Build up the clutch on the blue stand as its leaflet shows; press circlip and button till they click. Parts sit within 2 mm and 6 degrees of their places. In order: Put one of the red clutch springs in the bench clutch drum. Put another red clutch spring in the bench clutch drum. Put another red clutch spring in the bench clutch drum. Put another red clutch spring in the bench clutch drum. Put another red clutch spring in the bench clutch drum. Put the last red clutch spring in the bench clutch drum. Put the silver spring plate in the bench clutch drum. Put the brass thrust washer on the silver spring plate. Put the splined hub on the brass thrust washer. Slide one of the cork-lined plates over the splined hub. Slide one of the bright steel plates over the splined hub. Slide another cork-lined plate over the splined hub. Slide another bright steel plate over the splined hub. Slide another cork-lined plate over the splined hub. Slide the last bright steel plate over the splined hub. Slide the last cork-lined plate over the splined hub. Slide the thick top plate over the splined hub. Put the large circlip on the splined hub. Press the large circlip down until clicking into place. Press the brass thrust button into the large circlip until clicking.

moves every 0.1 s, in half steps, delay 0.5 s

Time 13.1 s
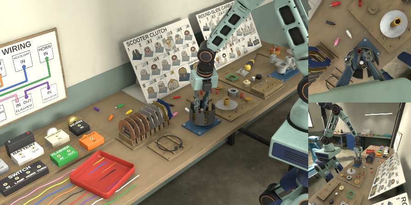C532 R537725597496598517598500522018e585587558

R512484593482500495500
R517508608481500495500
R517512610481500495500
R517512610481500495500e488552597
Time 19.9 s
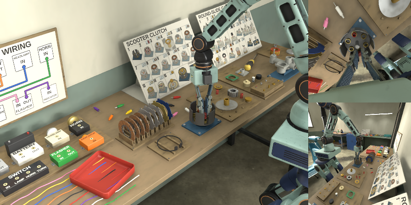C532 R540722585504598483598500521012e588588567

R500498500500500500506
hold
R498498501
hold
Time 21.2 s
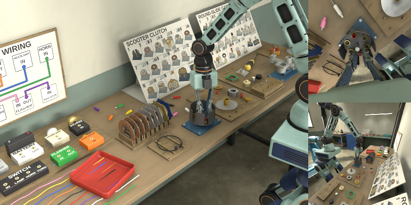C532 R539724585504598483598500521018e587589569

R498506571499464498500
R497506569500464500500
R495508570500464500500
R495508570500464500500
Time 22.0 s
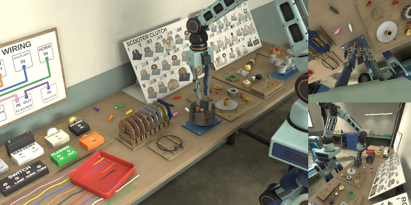C532 R539709604509598485584500554028e590590573

R496508567500464500500
R497514569502464499500
R496520565503466501500
R496536552503474501500
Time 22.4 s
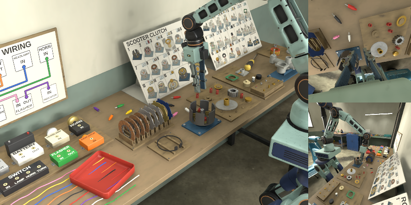C532 R538711619513598488566500575028e587596581

R497548534501484502500
R498542516500492500500
R500526504
R500512500
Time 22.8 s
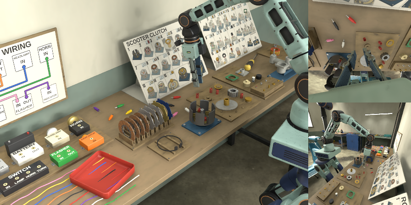C532 R537713634516598492543501590028e584604589

R499504498503500501500
hold
hold
hold
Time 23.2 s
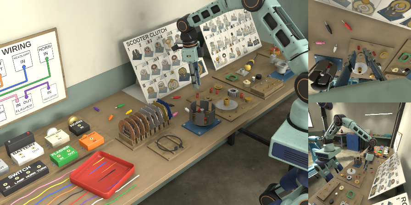C532 R536721642517598494530501595028e582611595

hold
hold
R499512498
R498526496
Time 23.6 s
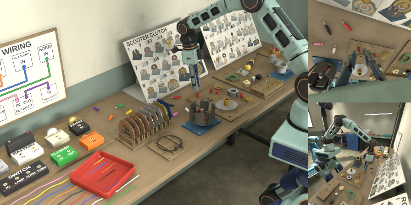C532 R536723642516599495530500595028e582612595

R498534496
R498534496
R498528496
R497518499
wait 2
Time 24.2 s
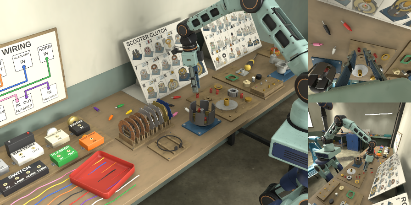C532 R536725641516599495530500595028e581613596

R500500500500500500481
hold
hold
hold
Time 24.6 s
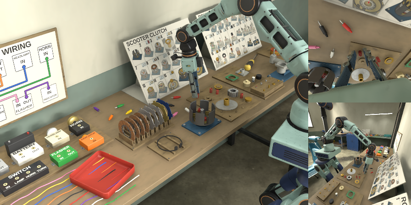C532 R535731641517598495530500595028e580615597

hold
hold
hold
hold
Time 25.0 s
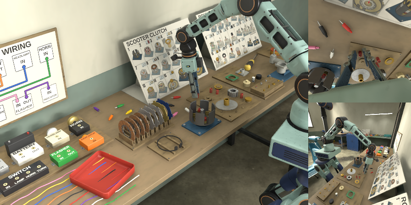C532 R535732641517598495530500595020e579615597

R500480500
R500456500
R502428495
R503412488
R506418458
R510440428e528442455
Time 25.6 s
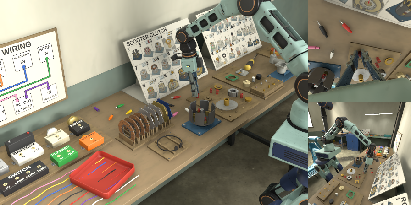C532 R535731641517598495530500595012e579615597

R512462407
R514476398
R513484394
R514486396
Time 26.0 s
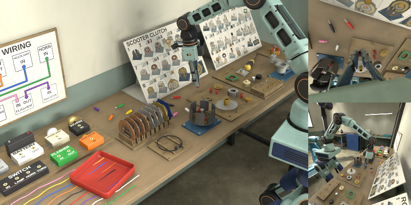C532 R536715639516599495530500595012e583608592

R515488395
R515488400
R512496416
R509508435
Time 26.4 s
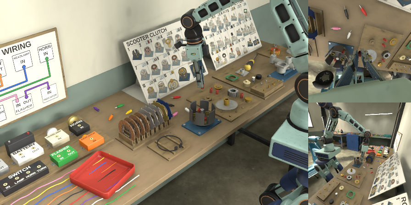C532 R539707618516599496530499595012e589595581

R504516463
R503518486
R499514498
R500506500
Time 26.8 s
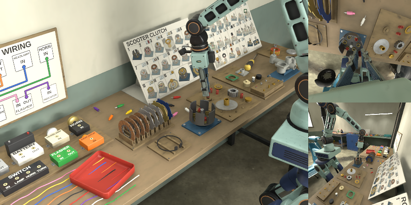C532 R542705596516599496530499595012e594586568

hold
hold
hold
hold
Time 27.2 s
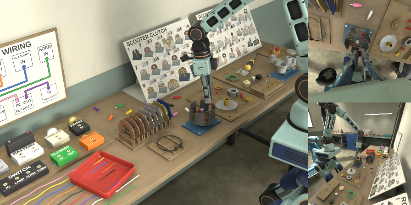C532 R543708589517598495530500595012e594585565

hold
R500518500
R502538499
R502548499
R502550499
R503546501
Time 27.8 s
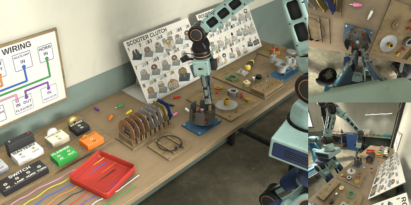C532 R543709589517598495530500595012e594585565

R503540501
R500530500
R499520498
R500510500
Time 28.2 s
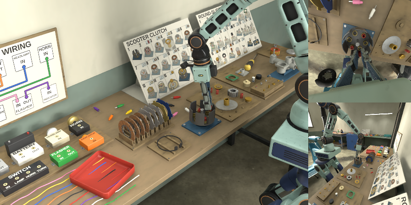C532 R544717589517598495530500595012e591587568

hold
hold
R500498500500500500510
R500498500500500500506
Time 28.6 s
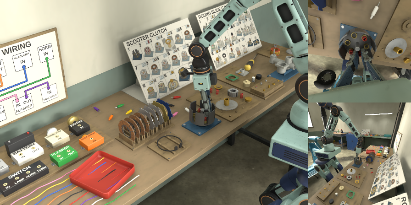C532 R544725589517598495530500595012e587591571

R500498500
hold
hold
R500480500
R501456502500500500510
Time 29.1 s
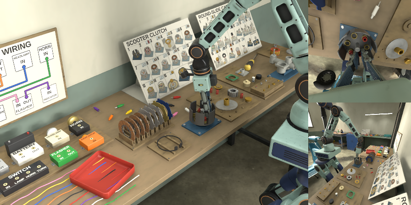C532 R544725589517598495530500595013e586591572

R505428507501500502500
R515416515500502504500
R540442542501504508500
R564478566505506511500
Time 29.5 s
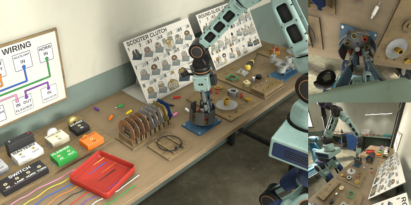C532 R544725589517598495530500595018e586591571

R574502579506508513500
R575508581506508515500
R575508583506508515500
R576508580506508515500
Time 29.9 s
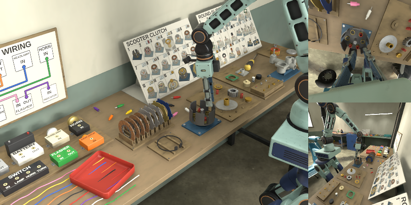C532 R546709592514599496531500595028e594585565

R576508580506510515500
R576510578508510514500
R574514579508508514500
R572520575506508515500
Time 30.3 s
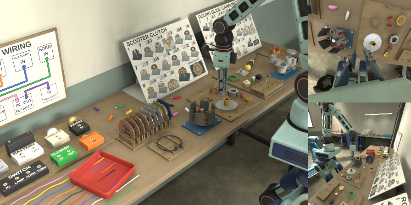C532 R562710609503600499536500593028e605581564

R553536557505506511500
R532548534504502505500
R513542514
R503530503502502499500
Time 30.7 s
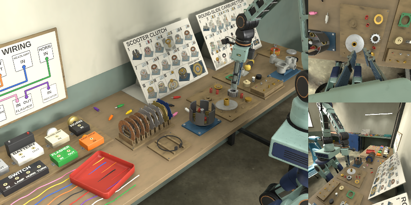C532 R578712626491600504543500590028e613581567

R500514500
hold
hold
hold
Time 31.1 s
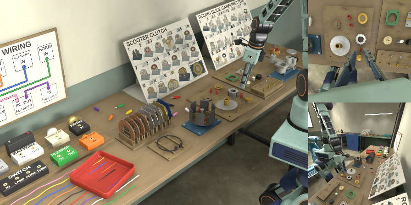C532 R589720637484599507545501589028e620585577

hold
hold
hold
R502512499
R504526498
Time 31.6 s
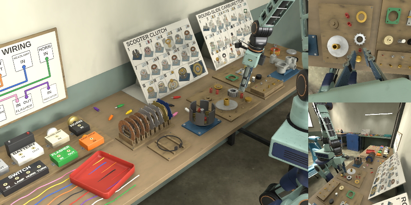C532 R589722637485599508546500589028e619586580

R504534498
R504534498
R502528499
R500518500
R500508500
hold
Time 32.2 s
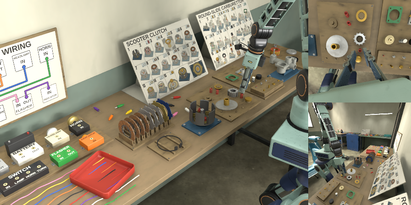C532 R589725637485599508546500589028e619588582

hold
R500498500501500502481
hold
R500500500
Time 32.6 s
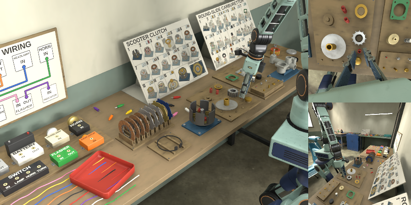C532 R589731637485599508546500589028e619590586

hold
hold
hold
hold
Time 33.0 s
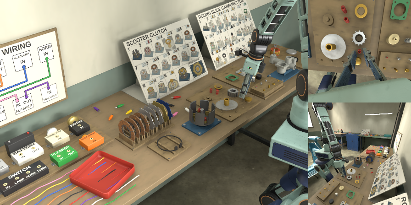C532 R590731637484598508546500589022e619590586

hold
R500482500
R500458500
R497430499
R491416493500498500500
R467422475499496498500
R442438458497496499500
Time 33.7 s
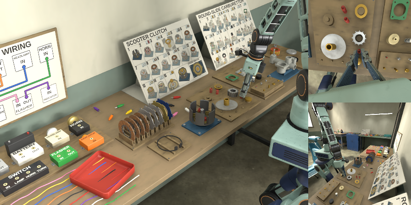C532 R589731637484598508546500589012e620590586

R426464445498494501500
R419482439500492500500
R416490436500492500500
R416490436498492501500
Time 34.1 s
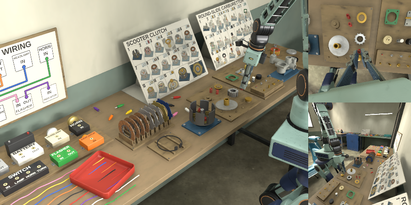C532 R589718636484598509546500589012e620584576

R416490436499492503500
R416490436499494503500
R415490435498494501500
R416490436498492501500e482502495
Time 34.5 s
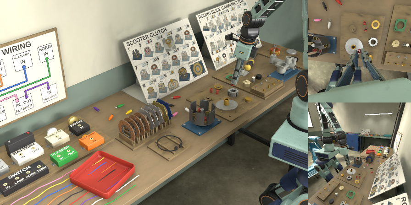C532 R574709625485599508542499591012e616580564

R418492437500492500500e480504500
R422496440501494502500
R435518450499494503500
R452544464
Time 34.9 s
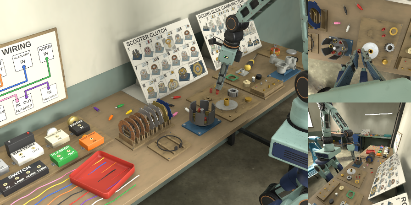C532 R556706611484598507537500593012e611579559

R475560483498498501500
R493560494
R502544499
R503528501
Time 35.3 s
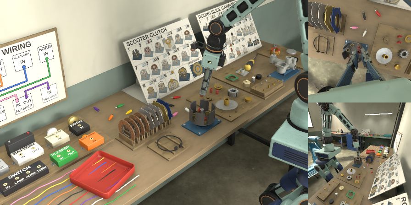C532 R538705597484599506532499595012e606579558

hold
R500504500
hold
hold
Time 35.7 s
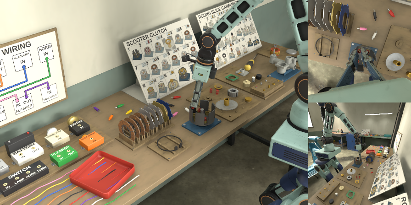C532 R531716592484599505530500595012e597584565

hold
hold
hold
R503510501
R504518500
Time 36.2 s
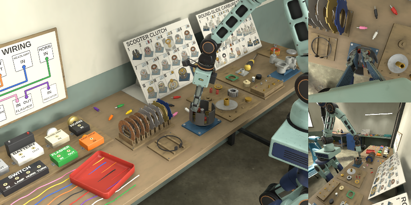C532 R531720592484599505530500595012e595585566

R502520499
R500518500
R500516500
R500512500
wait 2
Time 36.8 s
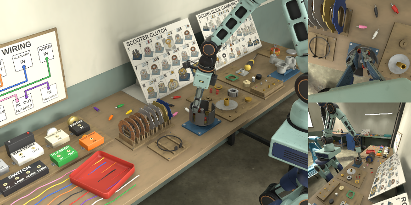C532 R532722593484599505530500595012e594586567

hold
R500500500500500500510
R500498500500500500506
hold
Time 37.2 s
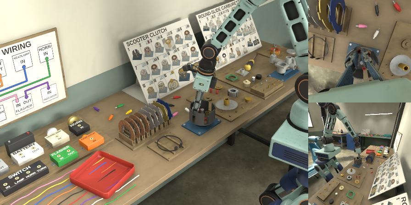C532 R532725593483598505530500595012e593587569

hold
hold
hold
hold
R500480500
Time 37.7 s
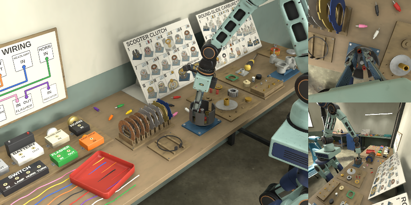C532 R532725593483598505530500595020e593587569

R501456502500500500510
R505430507500498500500
R510420518
R527442547500496500500
R545478579500492500500
R556502593499492498500
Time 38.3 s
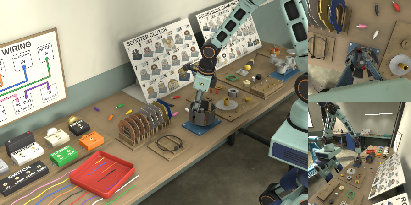C532 R532723593483598505530500595019e594586568

R557508595500492500500
R555510592500492500500
R556512593500492500500
R556510593502492499500
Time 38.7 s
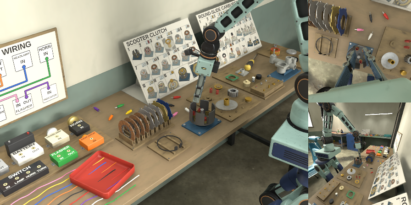C532 R535709597483598506528499596029e603581562

R555510592502492499500
R553514591502492499500
R550522585500494500500
R538536562502496499500
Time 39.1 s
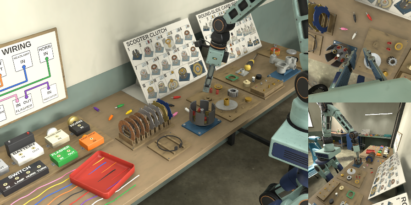C532 R547710618483598503522500598029e608584571

R523548538502496499500
R510544518
R504530505
R499512498
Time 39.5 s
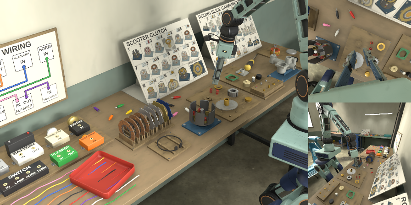C532 R558712638483598502515500599029e613589583

hold
hold
R500500500
hold
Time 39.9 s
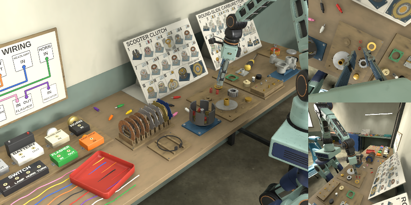C532 R564721648483598501512501599029e615596592

hold
hold
R497512499
R496526500
R496534500
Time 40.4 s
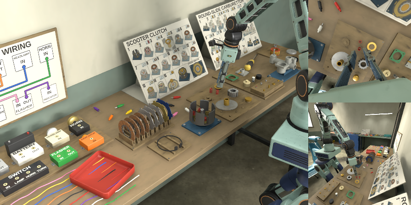C532 R564722648483598502512500599029e614596593

R497534499
R499528498
R500516500
R500506500
R500502500
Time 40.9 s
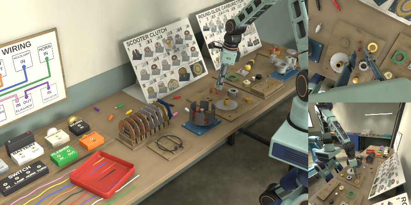C532 R564726648483598502512500599029e614597594

hold
R500500500500500500481
hold
hold
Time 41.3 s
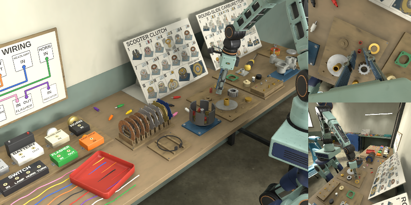C532 R563731647483598502512500599029e612600597

hold
hold
hold
hold
hold
